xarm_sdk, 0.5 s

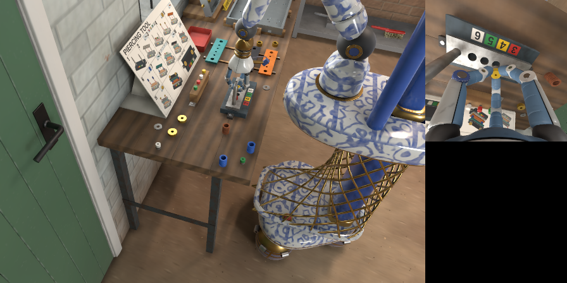R 407 -24 838, 0 0 -100, 16 99 0, 12, tips 0 -15 146, 12 6 147, -12 7 146. Base. Camera 230 1047 1745, 16 -64 -75, -96 -29 5
arm.set_servo_cartesian([406.9, -23.7, 837.6, 179.7, 0.1, 170.7])
arm.set_gripper_position(73)
arm.move_thumb(0.0, -14.7, 145.7)
arm.move_index(12.2, 5.9, 146.6)
arm.move_middle(-12.1, 6.9, 145.5)
base.move(0.0, 0.0, 0.0)

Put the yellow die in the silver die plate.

arm.set_servo_cartesian([406.8, -23.5, 824.4, 179.6, -2.1, 170.6])
arm.set_gripper_position(0)
arm.move_thumb(0.0, -5.6, 140.9)
arm.move_index(-1.6, -2.3, 138.6)
arm.move_middle(-1.0, 1.0, 139.5)
